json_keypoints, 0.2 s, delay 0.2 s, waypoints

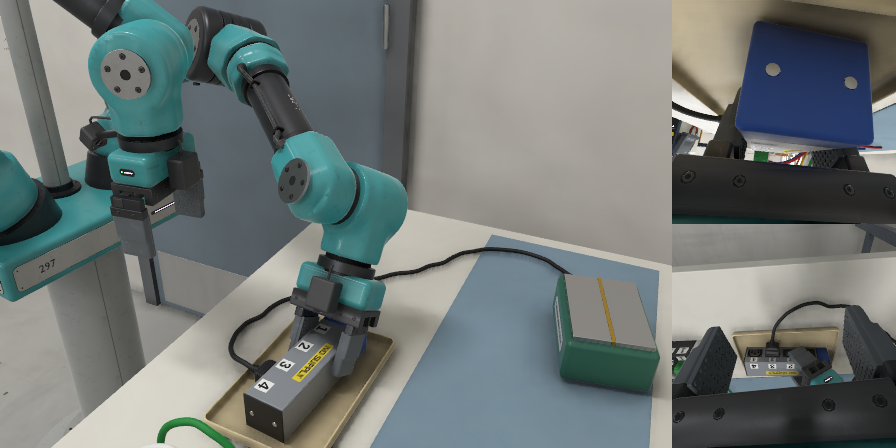R 568 -231 164, 1 0 -100, -21 98 0, 94. L 765 -195 27, 1 -52 -85, 100 1 0, 50. Camera 1077 -651 498, -48 74 -47, 84 54 0
{"right": {"points": [566.9, -231.2, 284.1, 579.7, -286.5, 164.0, 555.4, -175.2, 164.2]}, "left": {"points": [763.7, -132.4, 129.4, 799.9, -194.8, 27.3, 730.1, -195.7, 27.0]}}

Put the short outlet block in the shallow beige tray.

{"right": {"points": [566.3, -230.8, 284.1, 579.1, -286.6, 164.2, 555.9, -175.0, 164.1]}, "left": {"points": [763.4, -131.5, 126.8, 809.9, -194.5, 25.3, 720.0, -195.9, 24.8]}}
